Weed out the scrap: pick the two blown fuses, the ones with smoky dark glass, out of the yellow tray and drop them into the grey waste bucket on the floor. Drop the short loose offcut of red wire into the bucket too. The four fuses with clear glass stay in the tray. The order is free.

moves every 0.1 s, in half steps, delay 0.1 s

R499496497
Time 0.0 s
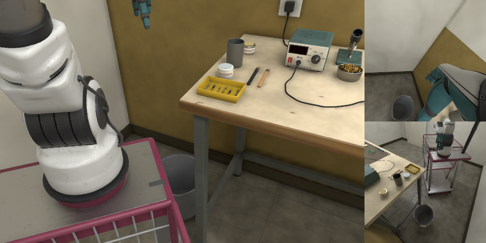C536 R473552433500600500470500595096t515488623i521606624m504606625r487607622e454467323

Rm500498500
Ri498500500m500481499r500489501
Ri496500500m500456485r500458494
Ri495500500m502444462r502436467
Rm502458456r503448447
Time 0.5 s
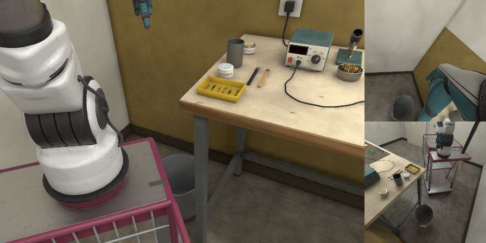C536 R473552433500600500470500595086t515488623i518605624m504573618r487578620e454467323

Ri498500500m502482468r502477457
Rr501496478
Rm500499494r500499493
Rt500501500i500499500m500500496r500500495
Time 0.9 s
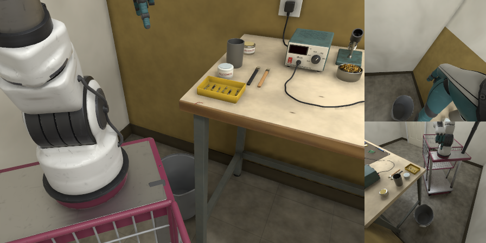C536 R473552433500600500470500595072t515488623i516605624m506544578r490539570e454467323

R499500497t500512501i500489501
R502504497t500514501i500488501m500500498r500501498
R509508496t500514499i499485495
R518514494t500511493i500486488
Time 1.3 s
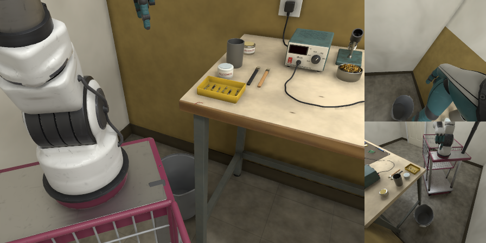C536 R474553432500600500470500595054t515500624i516594625m506544575r490540566e455467323

R525522494t500513485i500486483
R529528495499498502500t500510485i501489488
R532530494501496503500t501511489i501490494
R535528493501496503500t501511495i501490499
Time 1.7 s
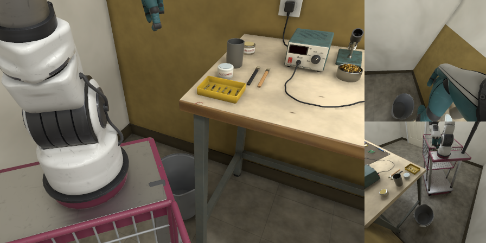C536 R480558432499600499469500595030t516515610i516576608m506544574r490540566e457466327

R535530493498496503500i501488500
R535532493498496503500t501510499i500495500
R534532495501496503500i501494500
R532532494501496503500t501505500
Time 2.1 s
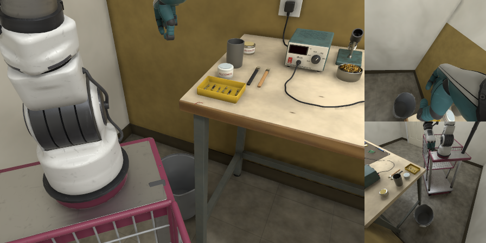C536 R488567431495600499466499594011t517528607i517565608m506543574r490540566e460464338

R533532492498496503500t501500500i500498499
R535532493498496503500t500498499i501495498m500500499r500500498
R533532492498496503500t500502500i500499500m500500501r500500499
R532530494t500501500m500500501r500500501
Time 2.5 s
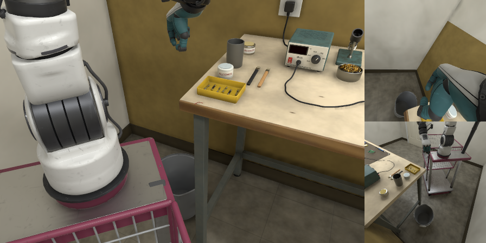C536 R496574430492600498463499593008t517529606i518561607m506543574r490540565e453463364

R531532496501498503500t500503499i500498499m500500499r500501500
R531536496500496504500t500502500i499500500m500501500r500500501
R529540495498496503500t500502499i500498499r500500499
R525540494498496503500t500500501i500501501m500500501r500500501
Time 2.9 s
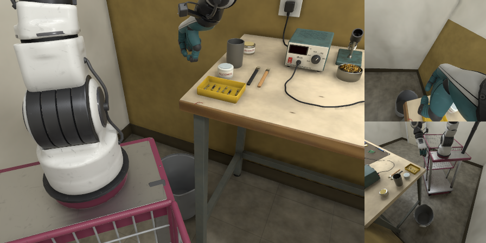C536 R503583429490599497461499592005t518532606i518561608m506544574r490540566e452469391

R523538493500496504500t500501500
R522540495500496504500
R519540495498496503500e534538563
R517542496e533540561
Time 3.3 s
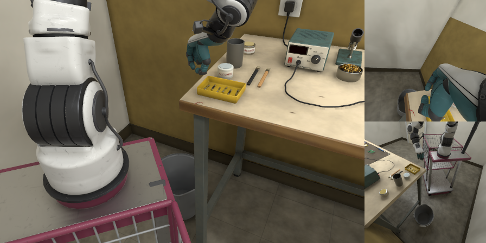C536 R508592428487599496458498591005t518533606i518561608m506543574r490541566e460477406

R515542495499496502500
R515542495499496502500
R511540497
R507534497
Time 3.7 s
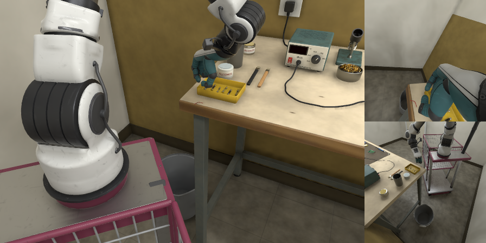C536 R511601428486599495456498590005t518533606i518561608m506543574r490541566e465483414

R505522496500500500500
R504512498
R501506498
hold
